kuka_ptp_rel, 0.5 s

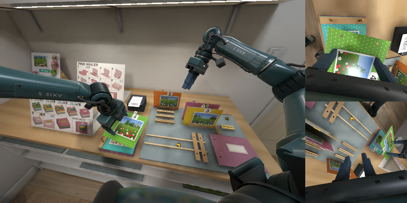R joints 97 64 -78 86 -64 103 8, 456 -326 276, -7 40 -91, -33 85 40, 29. L joints 118 13 -125 100 -79 50 127, 472 10 131, 23 -13 -97, 70 -67 25, 94. Torso joints 369. Base. Camera 111 -30 510, 75 -27 -61, -34 -94 0

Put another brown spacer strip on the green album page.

R: PTP_REL {A1 -2.84, A2 5.24, A3 -3.85, A4 -7.55, A5 -10.05, A6 1.38, A7 -28.91}
L: PTP_REL {A1 -2.90, A2 -7.01, A3 -3.72, A4 -6.38, A5 6.74, A6 10.75, A7 8.28}
L: GRIP(84.1)
